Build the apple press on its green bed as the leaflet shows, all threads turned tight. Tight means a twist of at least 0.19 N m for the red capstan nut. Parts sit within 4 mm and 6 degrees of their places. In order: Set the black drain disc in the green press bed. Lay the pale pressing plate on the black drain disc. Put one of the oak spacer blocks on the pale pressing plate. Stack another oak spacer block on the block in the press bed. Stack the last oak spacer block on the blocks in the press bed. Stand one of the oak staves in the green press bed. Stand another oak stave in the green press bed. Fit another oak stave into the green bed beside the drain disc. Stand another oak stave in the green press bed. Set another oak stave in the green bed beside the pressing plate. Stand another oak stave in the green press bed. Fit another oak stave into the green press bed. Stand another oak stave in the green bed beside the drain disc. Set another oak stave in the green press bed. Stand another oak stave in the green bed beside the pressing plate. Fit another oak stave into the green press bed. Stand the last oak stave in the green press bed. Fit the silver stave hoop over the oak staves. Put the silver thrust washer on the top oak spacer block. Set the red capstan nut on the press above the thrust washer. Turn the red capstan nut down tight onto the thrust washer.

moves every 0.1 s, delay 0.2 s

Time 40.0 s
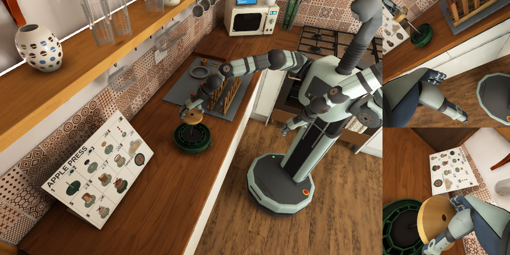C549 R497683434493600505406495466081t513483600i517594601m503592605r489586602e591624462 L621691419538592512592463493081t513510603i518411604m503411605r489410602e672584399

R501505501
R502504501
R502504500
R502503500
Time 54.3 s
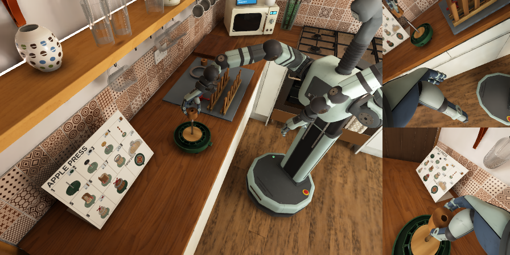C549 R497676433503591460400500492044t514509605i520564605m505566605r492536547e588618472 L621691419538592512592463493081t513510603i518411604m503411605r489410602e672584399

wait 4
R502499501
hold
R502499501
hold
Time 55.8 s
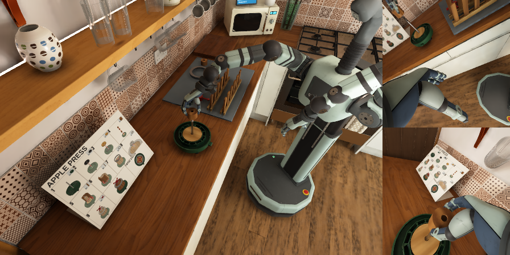C549 R497677432504593463400501492044t514509605i520564605m505566605r492536547e587619471 L621691419538592512592463493081t513510603i518411604m503411605r489410602e672584398

R502504501
R502504501
R502504500
R502505500
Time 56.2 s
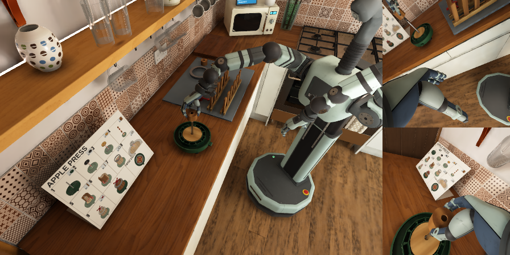C549 R497680432504593464400501492044t514509605i520564605m505566605r492536547e587620471 L621691419538592512592463493081t513510603i518411604m503411605r489410602e672584398

R502505499
hold
hold
hold
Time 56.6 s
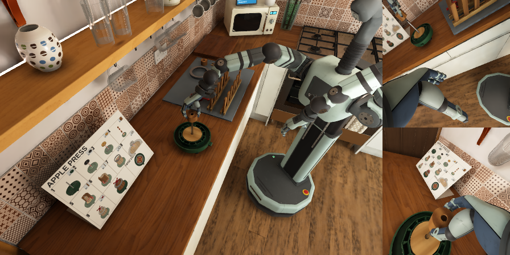C549 R497682432504593464400501492044t514509605i520564606m505566605r492536547e587621471 L621691419538592512592463493081t513510603i518411604m503411605r489410602e672584399

R502512500
R501525500
R501534499
R501535499
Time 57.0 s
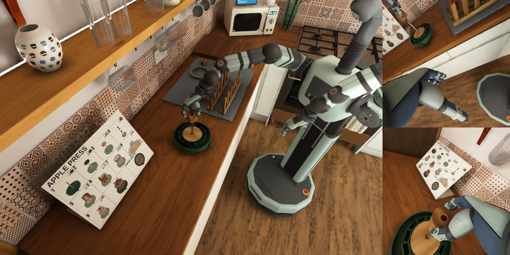C549 R497685433504593464400501492044t513509605i520564606m505566605r492536547e586623470 L621691419538592512592463493081t513510603i518411604m503411605r489410602e672584398

R502535499e494522493
R502534499
R502530499
R501524499
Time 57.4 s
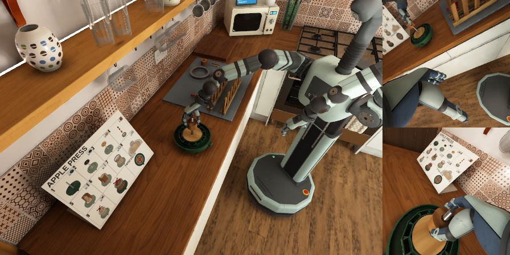C549 R497700433504593464400501492044t513508605i520564605m505566605r492536547e584630467 L621691419538592512592463493081t513510603i518411604m503411605r489410602e672584399

R501517499
R502511499
R502506499
hold
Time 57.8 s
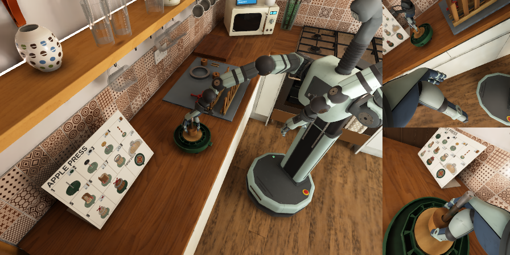C549 R497709433504593464400501492044t513508605i520564605m505566605r492536547e583635467 L621691419538592512592463493081t513510603i518411604m503411605r489410602e672584398

hold
R501498499t501514498i500494499m500493498
Rt500505500i500498500m500497500
Rt500499500i500501500m500501500
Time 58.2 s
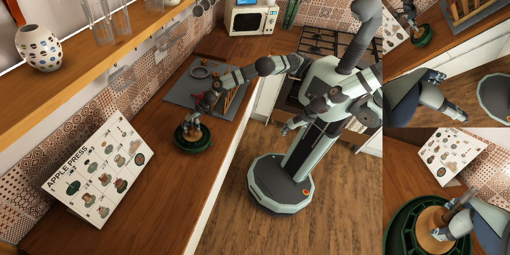C549 R497710433504593464400501492044t513508605i520564605m505566605r492536547e582636467 L621691419538592512592463493081t513510603i518411604m503411605r489410602e672584398

hold
Rt501500500i500501500m500501500
R502497500t501500500i500501500m500501500
Rt501497500i500503500m500503500
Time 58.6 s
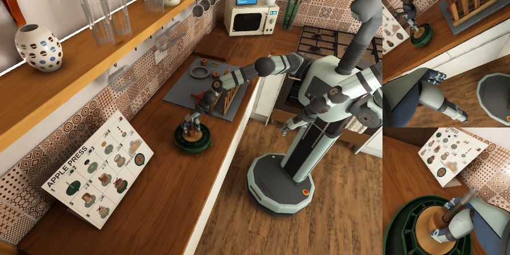C549 R497710432504593464400501492047t512506605i520565606m505567606r492536547e582636467 L621691419538592512592463493081t513510603i518411604m503411605r489410602e672584398

R501494501t500494500i500509500m500508500r500499503
R501482501t500492500i500512500m500511500r500498505
R501470501i500510500m500508500r500498507
R502463501t500498500
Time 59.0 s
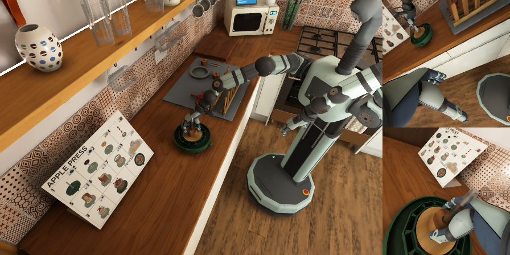C549 R497707432504593464400501492060t513501605i520573606m505575606r492535549e583634467 L621691419538592512592462493081t513510603i518411604m503411605r489410602e672584398

R502462501t500501500r500500504
R502462501
R501462501
R502463505
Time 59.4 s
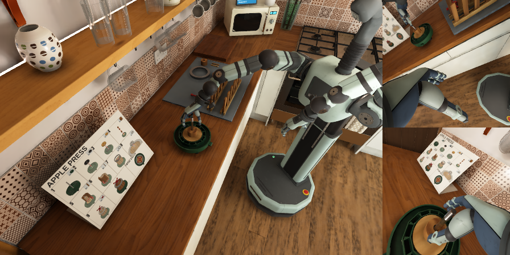C549 R497692432504593464400501492066t513500605i520578606m505578606r492534555e586625469 L621691419538592512592463493081t513510603i518411604m503411605r489410602e672584398

R503468512501500500500
R504484530
R505500546501500500500e501490510
R506509556501500500500
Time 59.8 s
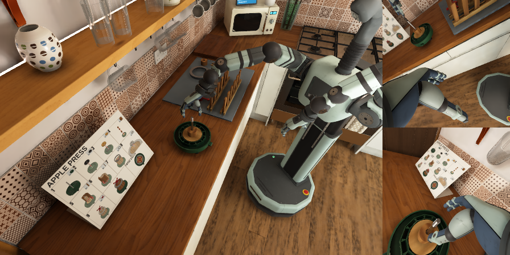C549 R498680438504594465400501492066t513500605i520578606m505578606r492534555e588618472 L621691419538592512592463493081t513510603i518411604m503411605r489410602e672584398

R506511556502499500500
R506511556502500500500
R506511556502500500500
R507511556
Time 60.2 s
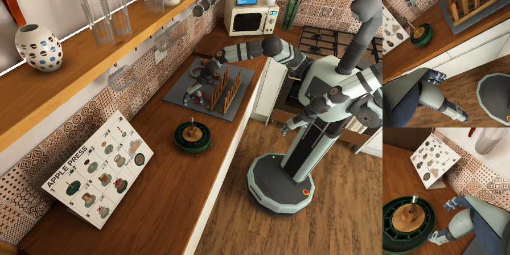C549 R500685461503594467400501492066t513500605i520578606m505578606r492534555e587614478 L621691419538592512592463493081t513510603i518411604m503411605r489410602e672584398

R508511555502500500500
R509511555
R511511554502500500500
R513511554e491504524
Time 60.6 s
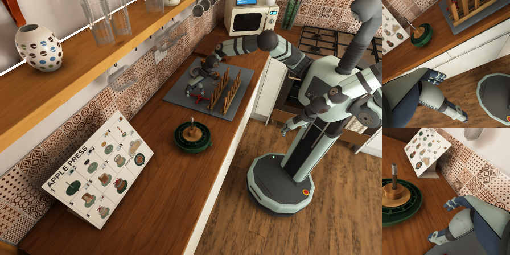C549 R503690484503595469400501492066t513500605i520578606m505578606r492534555e585613488 L621691419538592512592463493081t513510603i518411604m503411605r489410602e672584398

R514510554502500500500
R515511554
R517511553502500501500
R519510552
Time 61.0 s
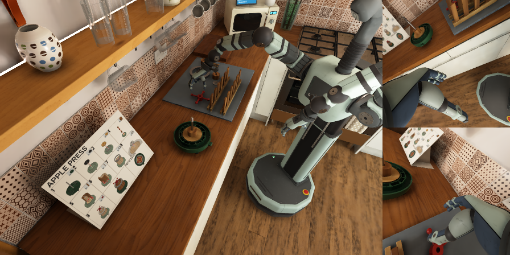C549 R508695507503596471400501492066t513500605i520578606m505578606r492534555e582614499 L621691419538592512592462493081t513510603i518411604m503411605r489410602e672584398

R521510551502499500500
R522511551
R523511550502500500500
R525510550
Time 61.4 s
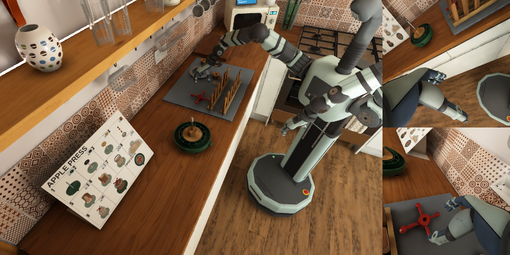C549 R516700529503596474400500491066t513500605i520578606m505578606r492534555e581616512 L621691419538592512592463493081t513510603i518411604m503411605r489410602e672584398

R526510549502500500500
R527510549
R527511549502500500500e504515534
R528511549e506517535
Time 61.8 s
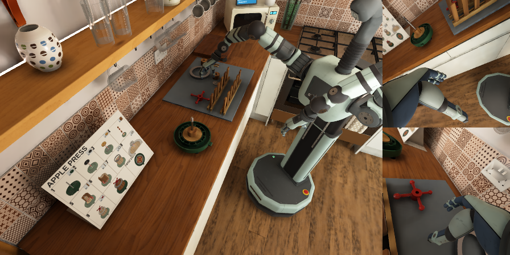C549 R526704550502597476400500492066t513500605i520578606m505578606r492534555e582619526 L621691419538592512592463493081t513510603i518411604m503411605r489410602e672584398

R527511548502500500500
R525510545
R523511539501500501500e517512537
R516513526501500501500e514510527
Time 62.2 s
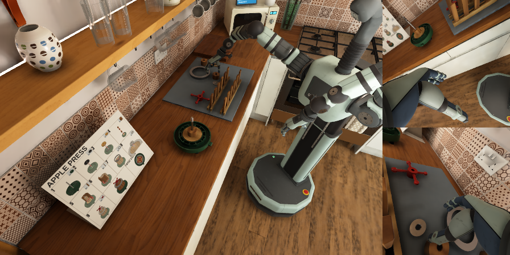C549 R537710570502598478400500492066t513500605i520578606m505578606r492534555e586626541 L621691419538592512592463493081t513510603i518411604m503411605r489410602e672585398

R509513513
R504508504
hold
hold
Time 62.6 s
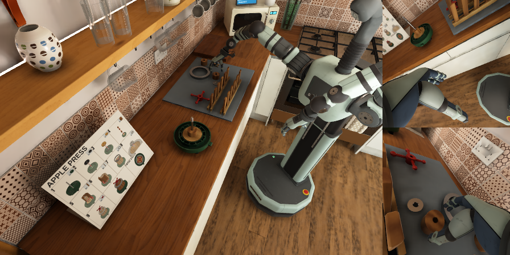C549 R541715578501598479400500492066t513500605i520578606m505578606r492534555e590629549 L621691419538592512592463493081t513510603i518411604m503411605r489410602e672585398

hold
hold
R501499500
hold
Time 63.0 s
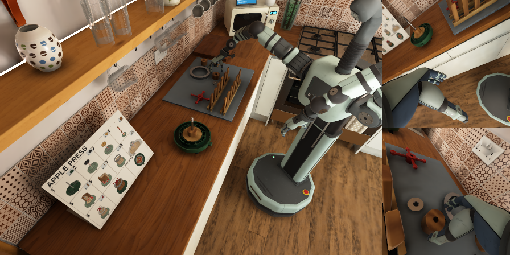C549 R541715577501598479400500492066t513500605i520578606m505578606r492534555e590629549 L621691419538592512592463493081t513510603i518411604m503411605r489410602e672585398

R501502498
R501506496
R500510495
R500511495
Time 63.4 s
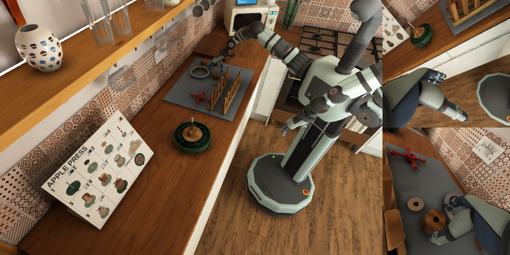C549 R541716577501598479400499492066t513500605i520578606m505578606r492534555e590630549 L621691419538592512592463493081t513510603i518411604m503411605r489410602e672585398

R500510496
R501510498
R501507499
hold
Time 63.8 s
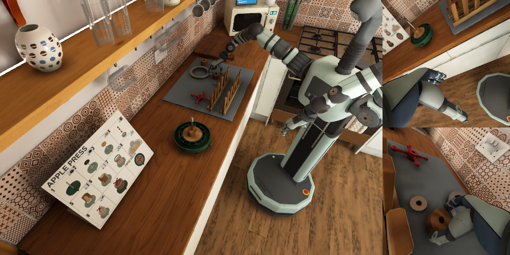C549 R541721576501598479400500492066t513500605i520578606m505578606r492534555e589632549 L621691419538592512592463493081t513510603i518411604m503411605r489410602e672585398

hold
R502499500
hold
Rt500503500i500498500m500497500
R501500499t500504500i500497500m500495500
Rt500504500i500497500
Rt500504500i500497500m500495500
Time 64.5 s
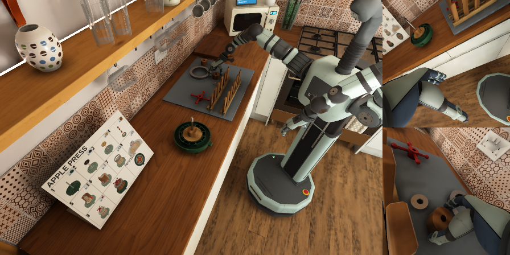C549 R541722576501598479400500492063t513501605i520577606m505577606r492534555e589633549 L621691419538592512592463493081t513510603i518411604m503411605r489410602e672585398

Rt500504500i500496500m500495500
Rt500504500m500495500
Rt500504500i500496500m500495500
Rt500504500i500496500m500495500
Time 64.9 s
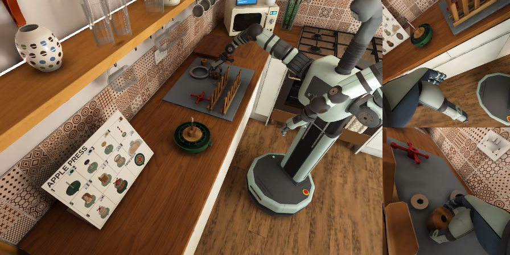C549 R540722576501598479400500492054t513506605i520573606m505571606r492534555e589633549 L621691419538592512592463493081t513510603i518411604m503411605r489410602e672585398

Rt500504500i500496500m500494500
Rt500499500i500496500m500500499
Ri500495500
Ri500495500
Rt500501500i500499500m500499500
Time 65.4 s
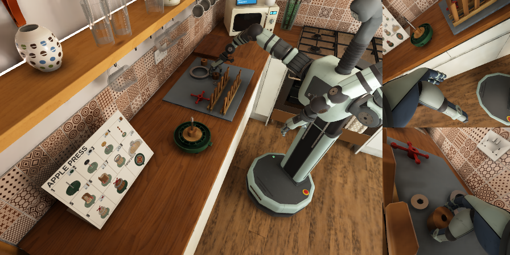C549 R540722576501598479400500492048t513506605i520567606m505568605r492534555e589633549 L621691419538592512592463493081t513510603i518411604m503411605r489410602e672585398

Rt500508500i500498500m500496500
Rt501516499i499495499m500493499r500500498
Rt501519498i499492499m500492499
Rm500492498r500500497
R502499499t501518497i499490498m500490498
R502499498r500500498
Rr500500498
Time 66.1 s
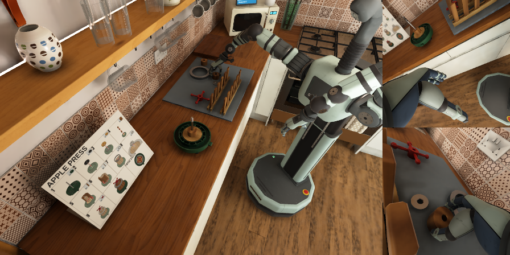C549 R540722576501598479400500492045t513509605i520566606m505567605r492534553e589633549 L621691419538592512592463493081t513510603i518411604m503411605r489410602e672585398

Rr500500498
hold
R501497499t501519498r500500498
R498487494500499500500
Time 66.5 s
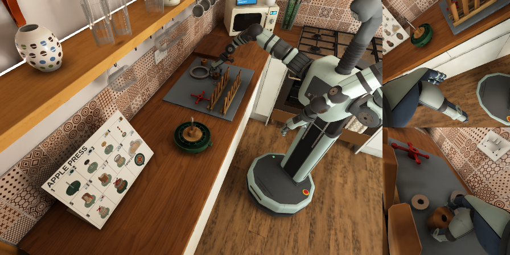C549 R541722575501598479400500492044t513508604i520565605m505566605r492534550e589633549 L621691419538592512592463493081t513510603i518411604m503411605r489410602e672585398

R494477486
R486475471500498500500r500501499
R480479458500498500500
R477482451500497500500
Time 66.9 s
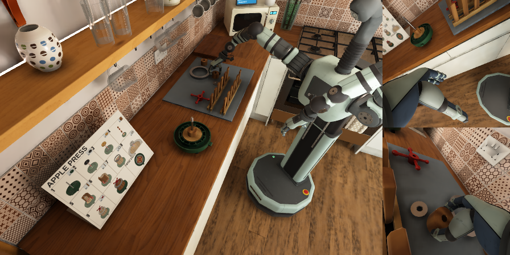C549 R537715570502598479400500490044t513508604i520565605m505566605r492534548e587627543 L621691419538592512592463493081t513510603i518411604m503411605r489410602e672585398

R476482451500497500500
R476482452500497500500r500501499
R476482452500498501500
R477482451500498501500
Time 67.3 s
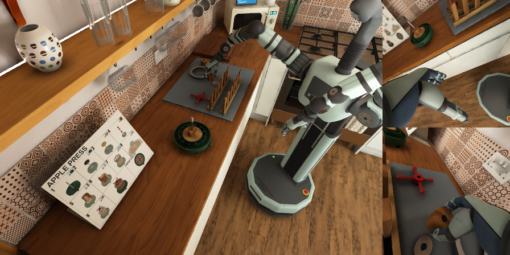C549 R527708549503598479401500486044t513508604i520565605m505566605r492535548e583620529 L621691419538592512592462493081t513510603i518411604m503411605r489410602e672585398

R477482450500497500500
R478482450500497500500
R480482450500497501500
R482483449500497501500
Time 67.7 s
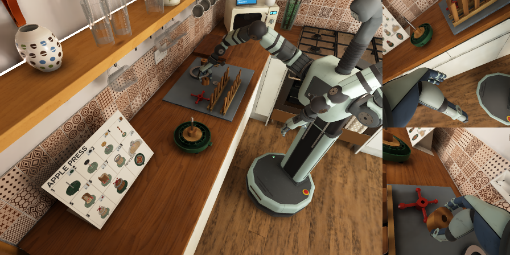C549 R516702529503598480402500483044t513508604i520565605m505566605r492536547e582616515 L621691419538592512592462493081t513510603i518411604m503411605r489410602e672585398

R484483448
R485482448500498500500
R486481447500497500500
R488482447500497500500
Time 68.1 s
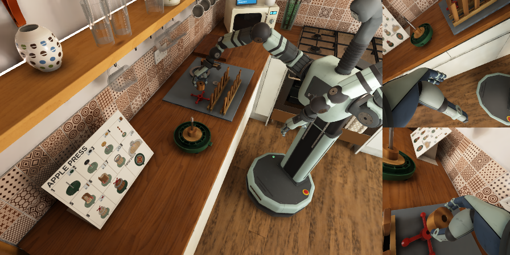C549 R509695508504598480402499479044t513508604i520565605m505566605r492536547e583613502 L621691419538592512592462493081t513510603i518411604m503411605r489410602e672584398

R489482447500497501500
R491482446
R493482446500498501500
R495483446500497500500
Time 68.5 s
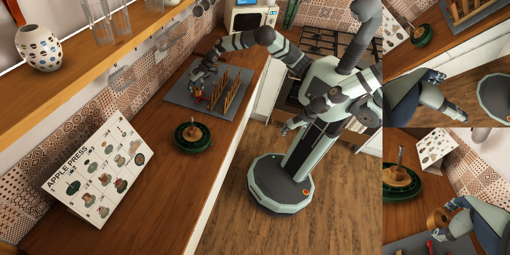C549 R503688486504598480403499475044t513508604i520565605m505566605r492536547e585612492 L621691419538592512592462493081t513510603i518411604m503411605r489410602e672584398

R496483446500497500500
R497482445500497501500
R497482445500497501500
R497483446
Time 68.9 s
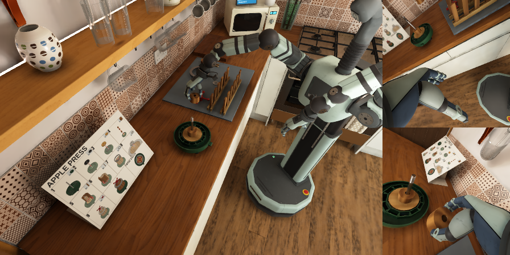C549 R500681463505598480404499471044t513508605i520565605m505566605r492536547e587612483 L621691419538592512592462493081t513510603i518411604m503411605r489410602e672584399

R497484447500498500500
R498485449500497500500
R498489455
R499499470500499501500
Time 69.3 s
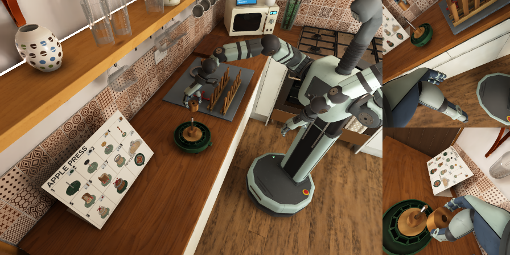C549 R498674441506598481405500467044t513508605i520565605m505566605r492536547e586617478 L621691419538592512592463493081t513510603i518411604m503411605r489410602e672584399

R500508485500499501500
R501508495
hold
hold
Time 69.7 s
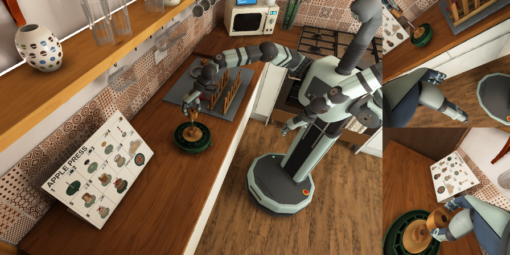C549 R497676432506598481406499466044t513508605i520565605m505566605r492536547e584622475 L621691419538592512592463493081t513510603i518411604m503411605r489410602e672584399

hold
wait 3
R502499501
R502499502
hold
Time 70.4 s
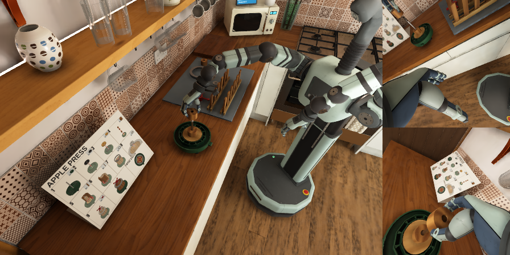C549 R497676432506598481406499466044t513508605i520565605m505566605r492536547e584622475 L621691419538592512592463493081t513510603i518411604m503411605r489410602e672584398

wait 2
R502501500501500500500
R502502500504500500500
R502504500505500500500
R502504500
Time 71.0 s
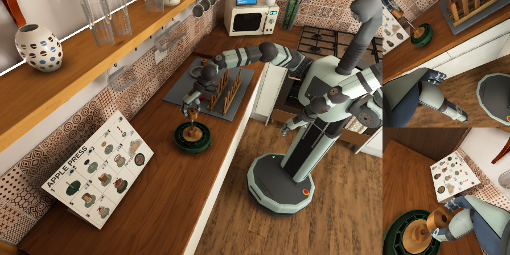C549 R497677432506598482406500466044t513508605i520565605m505566605r492536547e584622475 L621691419538592512592463493081t513510603i518411604m503411605r489410602e672584398

R502505501
R502504501
R502504501
R502505500
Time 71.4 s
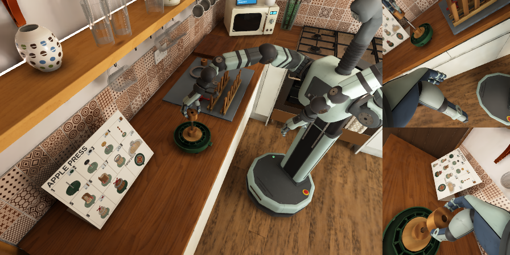C549 R497679433506599485406501466044t513508605i520565605m505566605r492536547e584623474 L621691419538592512592463493081t513510603i518411604m503411605r489410602e672584398

R502505500
R502505500
R502503500
hold
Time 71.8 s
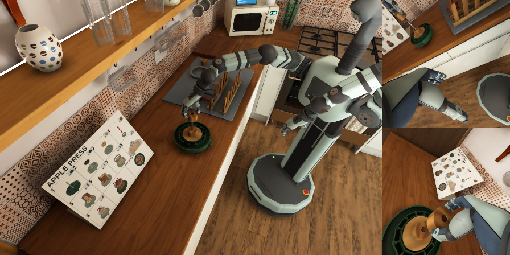C549 R497681433506599485406501466044t513508604i520565605m505566605r492536547e584624473 L621691419538592512592463493081t513510603i518411604m503411605r489410602e672584399

hold
hold
Rt500519497i500492499
hold
R503499499
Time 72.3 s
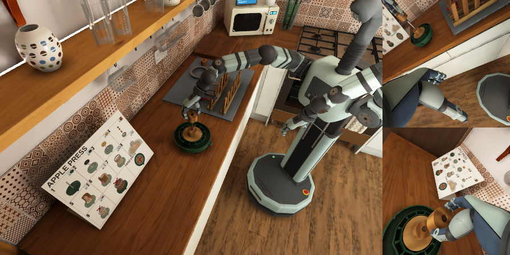C549 R497682433506599485406501466044t513508604i520565605m505566605r492536547e584624473 L621691419538592512592463493081t513510603i518411604m503411605r489410602e672584399

hold
hold
R502498500t503519498m499490497
hold
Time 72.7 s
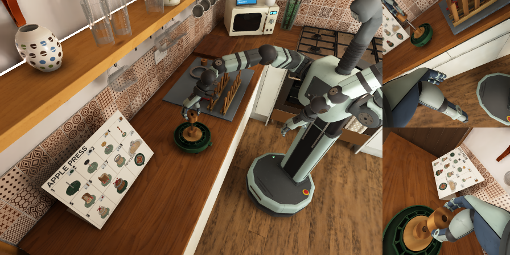C549 R498682432506599485406501466044t511509604i521565605m506566605r492536547e584624473 L621691419538592512592463493081t513510603i518411604m503411605r489410602e672584399

R502505500
R502517500
R502528500
R502533499
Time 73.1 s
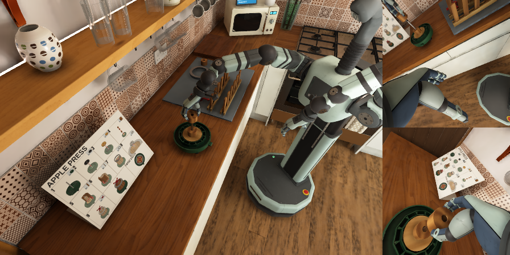C549 R497685433506599485406501466044t512508604i521565605m505565605r492536547e584625473 L621691419538592512592463493081t513510603i518411604m503411605r489410602e672584399

R502532499e496519492
R502526499
R502519499
R502514499
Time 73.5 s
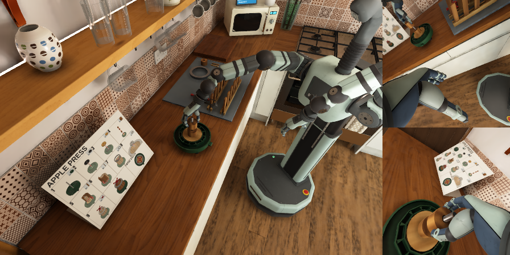C549 R497697433506599485406501466044t512508604i521564605m504566605r492536547e582631470 L621691419538592512592463493081t513510603i518411604m503411605r489410602e672584399

R502509499
Rt504519498i498492499
hold
hold
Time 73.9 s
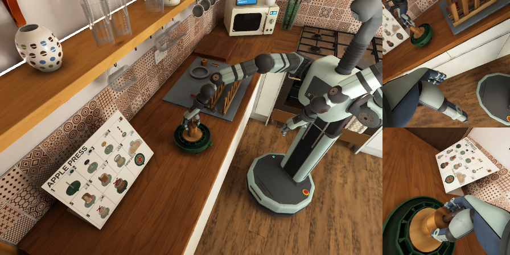C549 R497702433506599485406501466044t512508604i520564605m504565605r492536547e582633469 L621691419538592512592462493081t513510603i518411604m503411605r489410602e672584399

R503500499t501510499i500496499m500495499
Rt499500500i501500500m501500500
Rt499499500m500501500
R502498499i500501500m500501500
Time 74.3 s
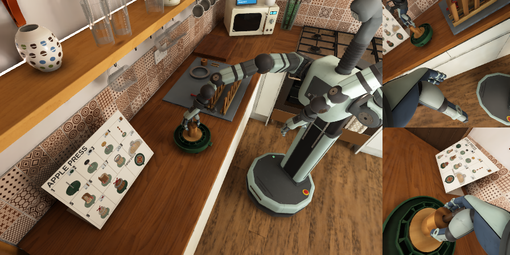C549 R497702433506599485406501466045t512507604i520565605m504566605r492536547e582633469 L621691419538592512592463493081t513510603i518411604m503411605r489410602e672584399

Rt500499500i500501500m500501500
R501497501i500502500m500501500
R502496501t500496500i500505500m500505500
R502493501t501493500i500511500m500509500r500499504
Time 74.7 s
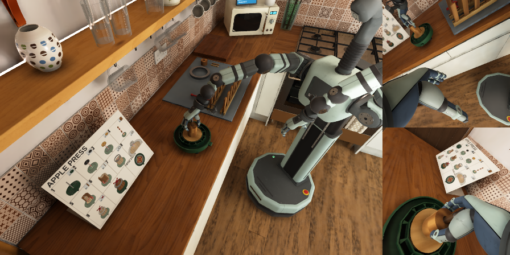C549 R498702432506599485406501466049t512506604i520566605m504568605r492536547e582633469 L621691419538592512592463493081t513510603i518411604m503411605r489410602e672584398

R502483501i500511500m501510500
R501471501t501497500r500500505
R501463501r500499505
R502462502500501500500
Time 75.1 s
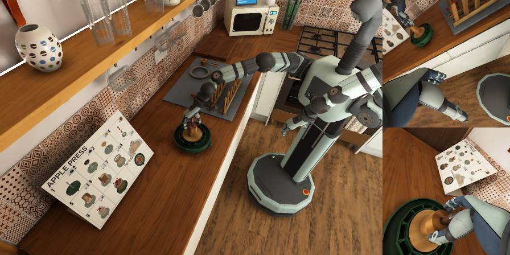C549 R497695432506599485406501466065t513499604i521577605m505577605r492535551e583630470 L621691419538592512592463493081t513510603i518411604m503411605r489410602e672584399

R502464507500505501500
R502470515499509501500r500500501
R501485531498513502500
R500499546498515502500
